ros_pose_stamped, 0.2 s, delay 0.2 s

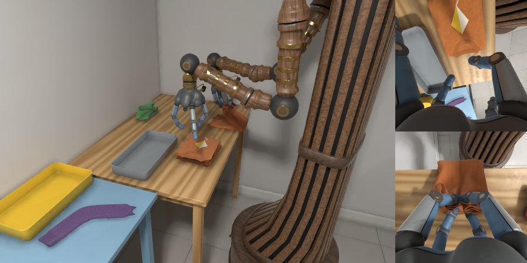R 516 -111 915, -31 -11 -94, 40 89 -23, 8, tips 0 -15 176, 12 -4 175, -2 13 175, -12 1 174. L 419 345 993, 0 0 -100, -65 -76 0, 54, tips 0 37 179, 146 0 157, 0 -37 178, -142 0 161. Base. Camera -337 1236 1580, 55 -69 -47, -78 -63 2
right_pose: {position: {x: 0.5164, y: -0.1112, z: 0.9151}, orientation: {x: -0.222, y: -0.961, z: 0.088, w: 0.142}}
right_gripper: {position: 0.0085}
right_thumb: {thumb_x: 0.0000, thumb_y: -0.0154, thumb_z: 0.1764}
right_index: {index_x: 0.0121, index_y: -0.0036, index_z: 0.1749}
right_middle: {middle_x: -0.0020, middle_y: 0.0126, middle_z: 0.1747}
right_ring: {ring_x: -0.0116, ring_y: 0.0009, ring_z: 0.1739}
left_pose: {position: {x: 0.4192, y: 0.3446, z: 0.9928}, orientation: {x: 0.939, y: -0.344, z: -0.002, w: 0.002}}
left_gripper: {position: 0.0545}
left_thumb: {thumb_x: 0.0000, thumb_y: 0.0373, thumb_z: 0.1787}
left_index: {index_x: 0.1460, index_y: -0.0001, index_z: 0.1575}
left_middle: {middle_x: -0.0001, middle_y: -0.0368, middle_z: 0.1784}
left_ring: {ring_x: -0.1425, ring_y: 0.0001, ring_z: 0.1607}
base: {forward: 0.0000, left: 0.0000, turn_left: 0.000}

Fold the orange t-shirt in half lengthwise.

right_pose: {position: {x: 0.5316, y: -0.1055, z: 0.8906}, orientation: {x: -0.217, y: -0.954, z: 0.110, w: 0.175}}
right_gripper: {position: 0.0000}
right_thumb: {thumb_x: 0.0000, thumb_y: -0.0087, thumb_z: 0.1728}
right_index: {index_x: 0.0023, index_y: 0.0000, index_z: 0.1690}
right_middle: {middle_x: 0.0005, middle_y: 0.0032, middle_z: 0.1698}
right_ring: {ring_x: -0.0029, ring_y: -0.0001, ring_z: 0.1690}
left_pose: {position: {x: 0.4188, y: 0.3440, z: 0.9931}, orientation: {x: 0.939, y: -0.344, z: -0.002, w: 0.002}}
left_gripper: {position: 0.0547}
left_thumb: {thumb_x: 0.0000, thumb_y: 0.0376, thumb_z: 0.1782}
left_index: {index_x: 0.1464, index_y: -0.0001, index_z: 0.1577}
left_middle: {middle_x: -0.0001, middle_y: -0.0372, middle_z: 0.1786}
left_ring: {ring_x: -0.1468, ring_y: 0.0001, ring_z: 0.1565}
